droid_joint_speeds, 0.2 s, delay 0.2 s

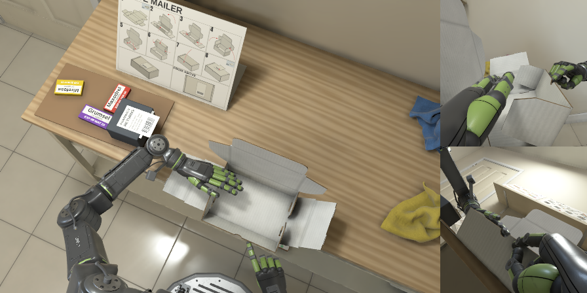R joints -37 3 -6 111 126 -41 -141, 304 -56 802, 77 46 -45, 26 42 87, 0, tips 33 78 95, 29 110 121, 5 40 64, -10 38 58, -22 38 54. L joints 33 42 -41 79 122 -77 -62, 403 141 835, -37 -52 -77, -25 85 -46, 29, tips 55 -104 74, 26 -143 97, 4 -153 102, -18 -145 98, -40 -123 85. Torso joints 409. Base. Camera 117 -10 2058, 34 14 -93, 37 -93 0

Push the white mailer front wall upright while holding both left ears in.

[0.18, 0.19, -0.26, 0.10, -0.03, 0.43, 0.12, 1.00, 0.000, 0.000, 0.000, 0.000, 0.000, 0.000, 0.000, 0.000, 0.000, 0.000, 0.000, 0.000, 0.000, 0.000, 0.000, 0.00, 0.00, 0.00, 0.01, 0.00, 0.01, -0.01, 0.69, 0.000, 0.000, 0.000, 0.000, 0.000, 0.000, 0.000, 0.000, 0.000, 0.000, 0.000, 0.000, 0.000, 0.000, 0.000, -0.002, 0.000, 0.000, 0.00]
